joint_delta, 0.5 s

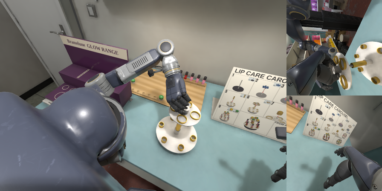R joints -32 43 20 113 -23 -115 -5, 479 -116 195, 0 0 -100, 100 0 0, 96, tips 15 -12 123, 21 106 124, 4 106 125, -13 107 122, -28 104 102. L joints 64 72 -67 92 129 -103 -130, 397 190 227, 31 -63 -71, 90 45 0, 13, tips 15 -27 124, 15 -64 125, 7 -45 63, -10 -42 56, -22 -42 51. Torso joints 562. Base. Head 51 46. Camera 85 64 605, 44 54 -72, 77 -63 0

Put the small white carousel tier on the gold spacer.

L519482494520484518512487t502484495i502515495m500501501r500500501l500500500 B500500500
